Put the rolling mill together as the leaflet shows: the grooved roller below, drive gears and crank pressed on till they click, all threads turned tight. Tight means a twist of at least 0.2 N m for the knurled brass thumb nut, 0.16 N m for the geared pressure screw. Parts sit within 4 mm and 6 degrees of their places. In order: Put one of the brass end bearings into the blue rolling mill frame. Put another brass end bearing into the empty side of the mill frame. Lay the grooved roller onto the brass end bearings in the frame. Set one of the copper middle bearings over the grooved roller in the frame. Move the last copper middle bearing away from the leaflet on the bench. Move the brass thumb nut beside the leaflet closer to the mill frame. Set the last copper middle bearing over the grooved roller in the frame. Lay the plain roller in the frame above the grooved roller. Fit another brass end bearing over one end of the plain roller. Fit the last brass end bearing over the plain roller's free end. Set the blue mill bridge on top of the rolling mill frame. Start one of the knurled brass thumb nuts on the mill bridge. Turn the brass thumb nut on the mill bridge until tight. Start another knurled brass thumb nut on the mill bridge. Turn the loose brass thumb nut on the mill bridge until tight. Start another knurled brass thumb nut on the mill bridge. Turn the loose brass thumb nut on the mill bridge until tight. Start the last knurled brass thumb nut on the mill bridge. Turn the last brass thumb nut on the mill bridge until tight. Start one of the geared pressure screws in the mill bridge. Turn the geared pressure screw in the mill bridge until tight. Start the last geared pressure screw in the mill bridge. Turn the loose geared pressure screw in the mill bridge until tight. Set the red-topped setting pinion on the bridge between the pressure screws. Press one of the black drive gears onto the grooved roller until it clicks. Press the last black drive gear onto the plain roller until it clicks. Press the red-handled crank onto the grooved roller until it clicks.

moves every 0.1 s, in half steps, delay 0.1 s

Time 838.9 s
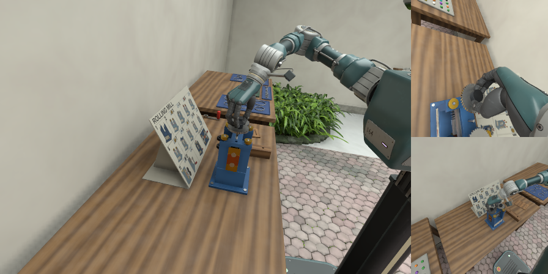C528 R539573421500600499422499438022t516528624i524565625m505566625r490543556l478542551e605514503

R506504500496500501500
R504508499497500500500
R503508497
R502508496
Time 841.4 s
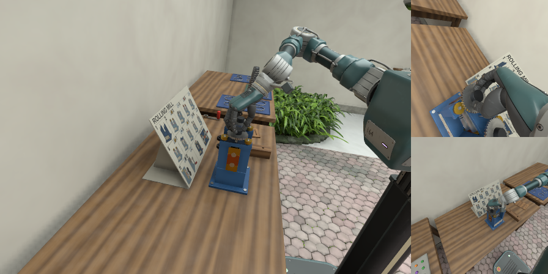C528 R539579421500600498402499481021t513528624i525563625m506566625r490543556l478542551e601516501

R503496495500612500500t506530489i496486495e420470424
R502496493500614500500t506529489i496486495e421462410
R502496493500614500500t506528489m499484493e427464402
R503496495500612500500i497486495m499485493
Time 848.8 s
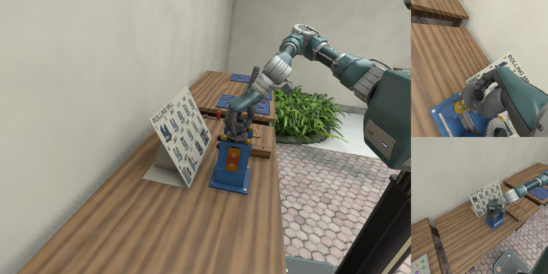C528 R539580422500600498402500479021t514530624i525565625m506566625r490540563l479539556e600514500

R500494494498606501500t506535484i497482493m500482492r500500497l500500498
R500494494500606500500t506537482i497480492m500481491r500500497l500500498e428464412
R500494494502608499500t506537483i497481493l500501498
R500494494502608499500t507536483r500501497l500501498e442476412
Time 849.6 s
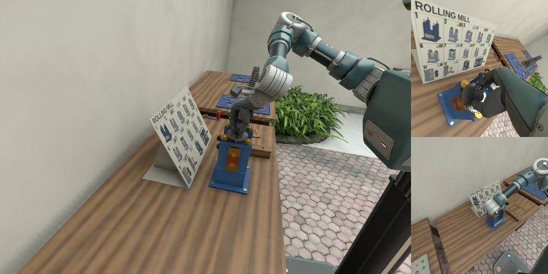C528 R538581422499600498470501595021t515530624i525565625m506566625r491541557l479541551e576504469

R499492496497608500500t505532486r499501499e483498456
R500492497497608500500t505532486m499482492r500502499e483516478
R500494497497606500500e486522491
R502494496499606498500
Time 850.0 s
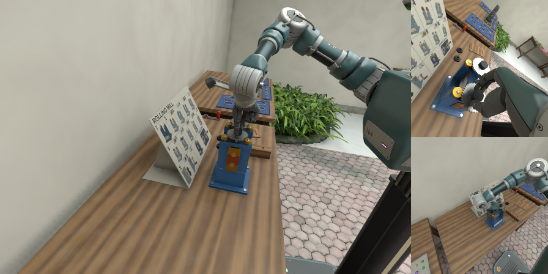C528 R538581422499600499543502590021t515529624i524566625m507567625r490542556l478542551e572503459

R502494496497606500500
R500494497497608500500
R500494497497608500500
R500494497497608500500
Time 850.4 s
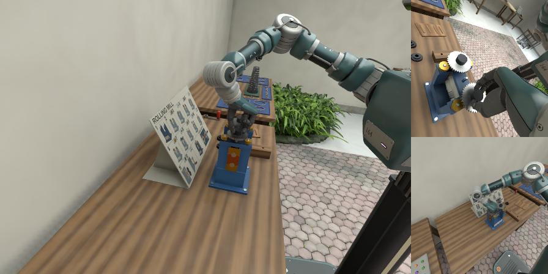C528 R538581422499600499593501537021t516529624i523566625m506566625r490543556l478542551e571508462

R502496496498606501500t503531487i498482494m499483493
R503496497498606501500
R503496497498606501500m499484493
R503496497500606500500t500524492i497486496m500488495
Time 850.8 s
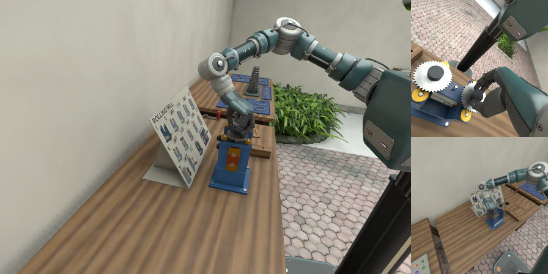C528 R538580422499600498589500455021t517529624i525565625m506566625r490543556l478542551e578509477

R503498497500606500500t500522492i497487496m500489495
R503498497500606500500e566502575
R503498497500606500500i498488496e567512574
R503500497497604500500t501525491i498487496e569506564
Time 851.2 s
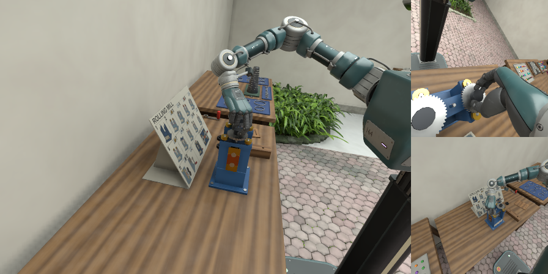C528 R538580422499600499543500410022t516528624i524565625m506566625r490543556l478542551e587508487

R503498497497574500500t502527491m500487495
Rt502527490i497486496
Rt504531488i497484495m499484493
Rt505534485i497483494m499483492
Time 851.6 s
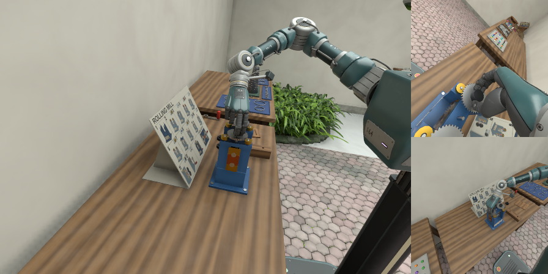C528 R538580422500600498494498400021t514528624i525564625m507566625r490543556l478542551e597508496

Rt505531487i497485494m499485493
Rt502513496i498494498m500494498
R500498497501496502500t500499500i500501500m501500500
R500498497501484502500t500499500i500501500m501501500
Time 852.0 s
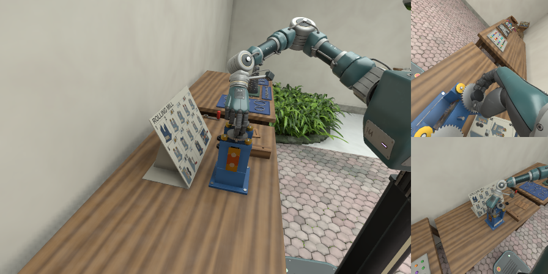C528 R538580422500600498494498400021t515528624i525565625m506566625r490543556l478542551e597508496

R500498497500468500500t499498500i500502500m501502500
R500498497500438500500t499498500i500502500m500503500
R500498497500408500500t499496500i500505500m500505500
R500498497501390502500t500495500i499506500m500505500r500499502l500499501
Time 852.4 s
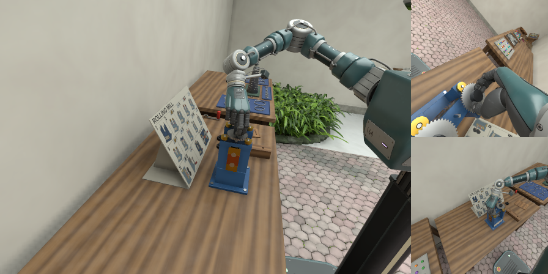C528 R538580422499600498517498401027t514525624i525567625m507568625r490543556l478542551e593511493

R502496496500386500500i499504500m500503500r500498506l501498505
R502496496502384499500t501498500r500498504l500498504
R502496496503384500500t501500500r500498506l501498506
R502498496503384500500r500499505e451498423
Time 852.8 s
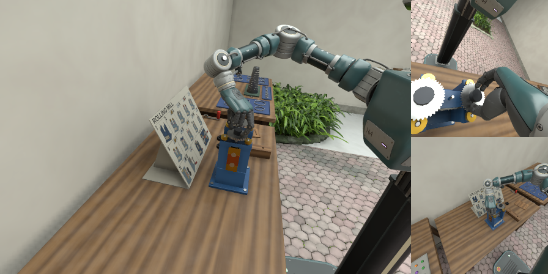C528 R538580422499600498582499442036t514521624i524572626m507573625r490541560l479540554e579515481

R502496496501384502500r500499505l501499504
R502496496503384500500r500500502e473474433
R502498496504384502500r500500501e486456438
R502498496504386502500e497444444
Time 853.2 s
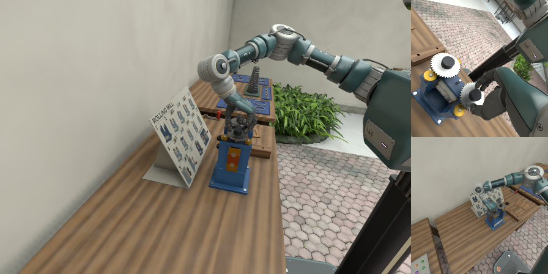C528 R538579422499600497598501520036t515521624i524572626m507573625r490540565l479539559e571513467

R503498497503386500500
R503498497501386502500
R503498497500384500500e514474504
R503498497501384502500
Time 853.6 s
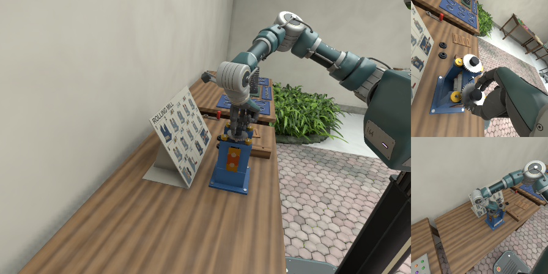C528 R538579421499600498544502590036t515521624i524572626m507573625r490540566l479539559e572503461

R506498498503386500500
R505500496501386502500
R503500497500386500500
R503502500500386500500
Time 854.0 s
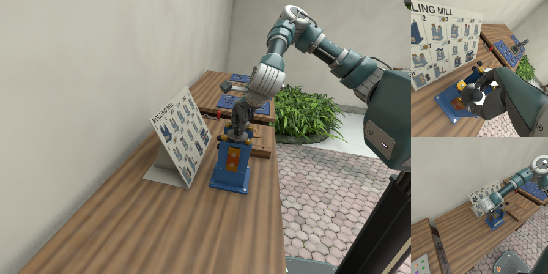C528 R538579421499600498474502597036t515521624i524572626m507573625r490540566l479539559e577500466

R503500500501386502500
R503500500501386502500
R503502500501386502500
R501504502502388499500
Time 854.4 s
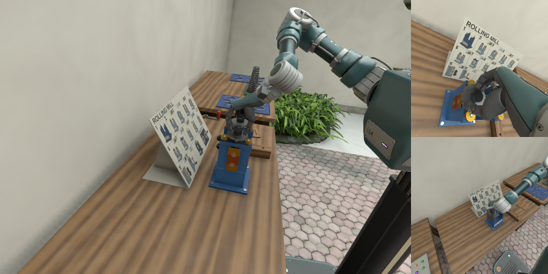C528 R539579421500600498412501548036t515521624i524572626m507573625r490540566l479539559e587502483

R501504502502392499500
R500502500500402500500e561530558
R500502500498414501500
R502502499499422498500
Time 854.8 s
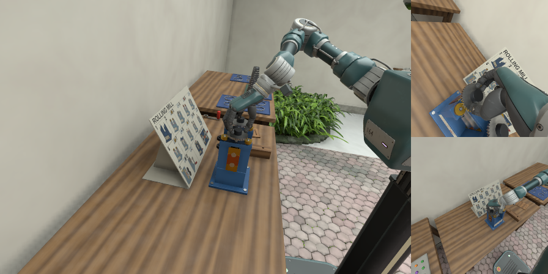C528 R539580422500600499403500474036t515521624i524572626m507573625r490540566l479539559e601509499

R500500500500442500500
R499498498498470501500
hold
hold
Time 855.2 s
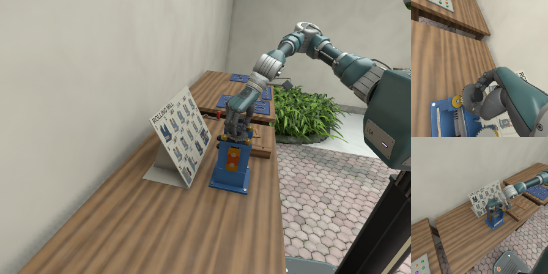C528 R539580422499600498421498438036t515521624i524572626m507573625r490540566l479539559e605512502

hold
Rt500505500i500494500m500494500
R502500499500502500500t500511500i500489500m500489500
R502500499500506500500t500505499i500497499m500498499
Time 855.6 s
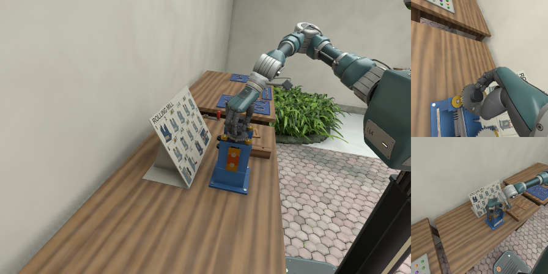C528 R539580422499600498421498438031t515523624i524570626m507570625r490540566l479539559e605512502

R503500497500510500500t501518495i499492497m499492497r500500498l500501498
R503500497500526500500t503531488i498486495m499486494r500500497l500500497e498488494
R500498497500544500500t505538483i497480493m499481492l501500497
R502498496503566500500r500500497l501501497e475512490
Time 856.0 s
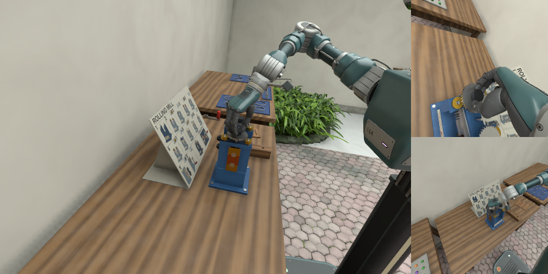C528 R539580422500600498414498449022t514529623i524566625m506566625r490540563l479539557e605511502

R500498494501584502500t506537482i497480493m499481491r500500497l501501497e456524480
R499496496498598501500
R500496494498604501500r500500497l500500498
R499496493500608500500
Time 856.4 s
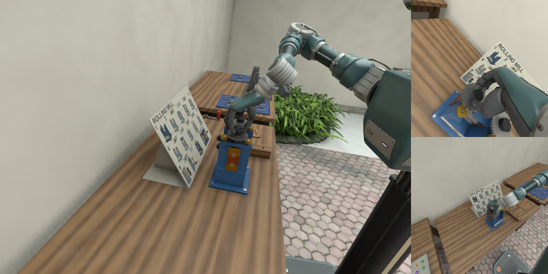C528 R539580422499600498400500506020t514530623i525565625m505565624r490540560l479540554e597512497

R499494493500608500500r500501497l500500498e425474414
R500494494500606500500e435468408
R500494494500606500500
R500494494502606499500t507536483m501482492r499501499l500501499e453484419
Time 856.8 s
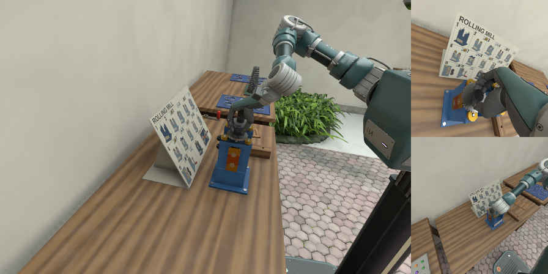C528 R539581422499600498430501572020t514530623i525564625m505566624r491541557l479540552e582507481

R499494496500608497500e463478421
R499494496499608498500e474474427
R499494496500606500500t507535484i495482493r500501499l500501499e482472434
R499494496500606500500t507534485m499482492e485488449
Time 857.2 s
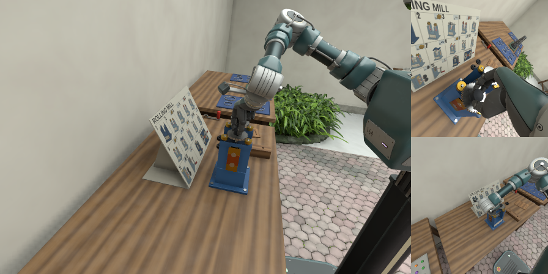C528 R538581422499600498498502600020t514530623i526565625m506566625r490542557l478541551e574503465

R499494496499608498500t506533485r500501499
R500494497497608500500
R500494497497606500500t506534485i497480493e493520504
R502494496497606500500t506535484i497479493m501482492
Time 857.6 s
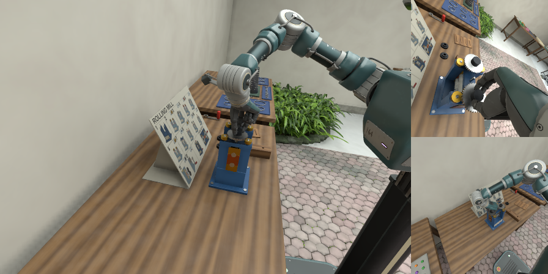C528 R538581422499600499567501575021t515530623i523566625m505566625r490543556l478542550e571504459

R502494496497606500500
R500496497497608500500
R502496499498608501500t503534485i497479492
R502496499498606501500
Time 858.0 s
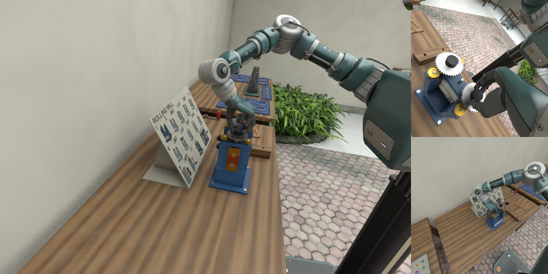C528 R538581422500600499600500509021t517530624i524566625m506566625r490543556l478542550e572508463

R503496497498606501500t503532486i497480493m500483493
R503498497498606501500
R504498499500606500500
R504498499499606498500t503532486i496482493m499485493e557506578
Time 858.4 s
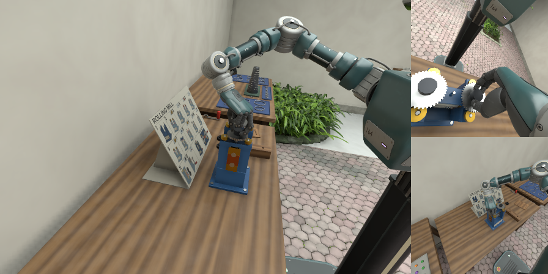C528 R538580422499600499579500439021t516529624i525565625m506565625r490543556l478542550e578508476

R503500497500606500500e563512578
R503500497500606500500
R503500497500602500500e570502561
R503500497498572501500t503534485i496481493m501484493
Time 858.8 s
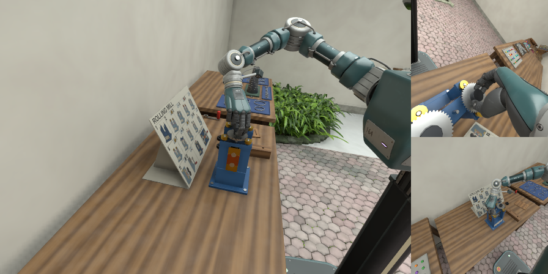C528 R538580423500600499516499401020t515529624i525565625m505565625r490543556l478542550e591508491

R502498496498532501500e523510523
Rt504535484
hold
Rt504530488i497484494m499486494
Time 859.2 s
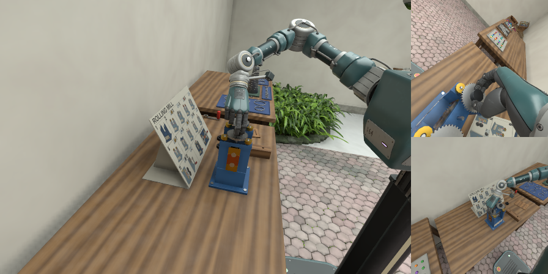C528 R538580422499600498494498400021t515529624i524565625m506565625r490543556l478542550e597509496

Rt501513496i499493498m500494498
R502500496500496500500t500499500i500501500m501500500
R500498497500484500500t500499500i500501500m501501500
R502498499500468500500t500499500i500502500m500502500
R502498499501438502500t500499500i500502500m500502500
R500498497501408502500t500496500i500504500m500505500
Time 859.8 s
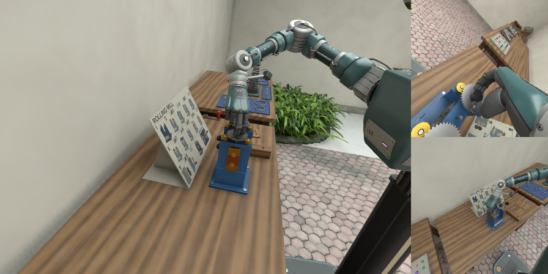C528 R538580422499600498504498400026t515526624i524567625m507567625r490543556l478542550e595511495

R499498496500390500500t500494500i500506500m500507500r500497503l500499501
R499498496500388500500t500496500m500505500r500498506l500498505
R502496496503386500500i500502500m500501500r500499505l500498504e434506422
R502496496503386500500r500500503l501499506
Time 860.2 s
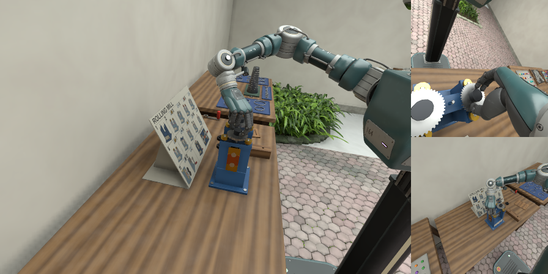C528 R538580422499600498568499426037t515521624i524573625m506574625r490540558l478540552e582516485

R502496496503386500500r500500502
R502498496503386500500r500500502l501500504
R502496496503386500500r500500502l500500502e473474433
R502496496501386502500r500500502e485450434
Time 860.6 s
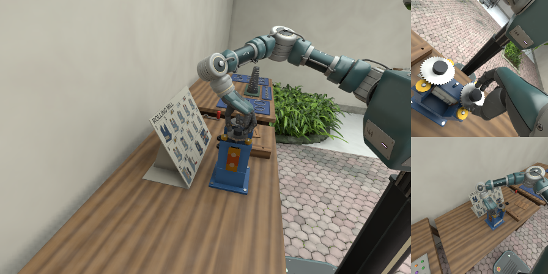C528 R538580422499600498600501497036t515521624i524573625m506573625r490540562l479539558e572516471

R502496496501386502500r500500502l500500501e497442444
R503498497503388500500r500500502
R503500497503388500500r500500502e507466481
R503500497501388502500e518454490
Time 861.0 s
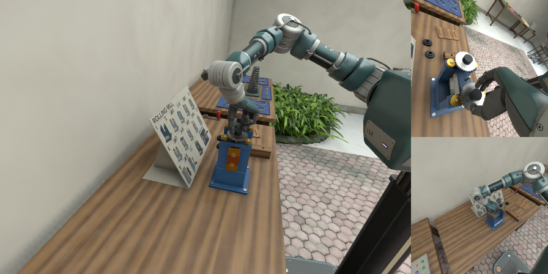C528 R538579421499600498571502570036t515521624i524573625m506573625r490540565l478539559e571506460

R503500497501386502500
R505498496501386502500e528466523
R503502497500388500500
R503500500500388500500e533498562
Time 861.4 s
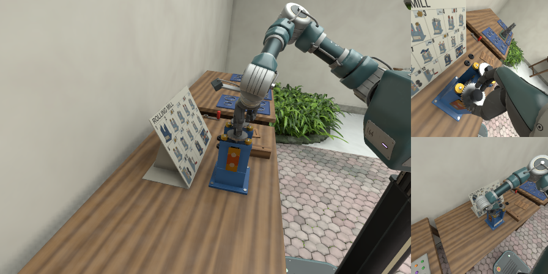C528 R538580421499600498499502600036t515521624i524573625m506573625r490540566l478539560e575498461

R503502500501388502500
R503500500501390502500
R503500497501422502500
R503500497501466502500
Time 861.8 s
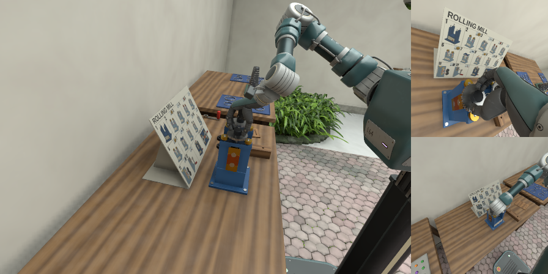C528 R539580421500600498428501569036t515521624i524573625m506573625r490540566l478539560e583498476

hold
R500500494
hold
R503498500500500500500
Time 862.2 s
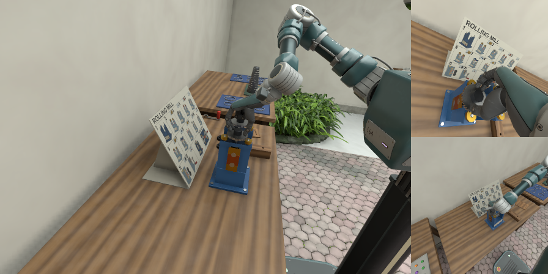C528 R539580421499600498418500557036t515521624i524573625m506573625r490540566l478539560e585499479

Rt500504500i500496500m500496500
R502500499t500509500i500491500m500490500
R503502497500504500500t500504500i500496500m500497500
R503502497500506500500t501513497i499495499m500495498r500500498l501500499
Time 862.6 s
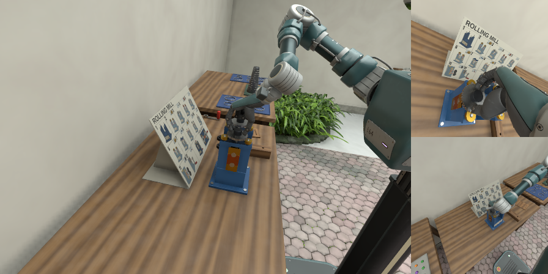C528 R539580421499600498418500557029t515524624i524569625m506569625r490540566l478539560e586499479

R503500497500514500500t503524492i498491497m499490495r500500497l501500497
R503500497500530500500t504532487i498485495m499484493
R500498497500550500500t503524491i498488496m499487495r500500497
R500498497500572500500t502525491i498487496m500485495r500500497l500500498e467496447
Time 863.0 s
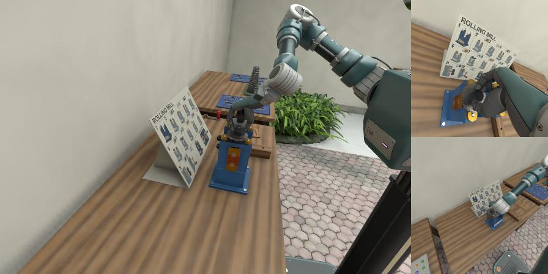C528 R539581421499600498425501566022t515530623i524566625m506567624r490540564l479539557e584499477

R500498497500588500500l501500498
R500498497500594500500r500500497l501501498
R502498496499594498500l500501498
R503498497499594498500r500501497l500500498e474516461
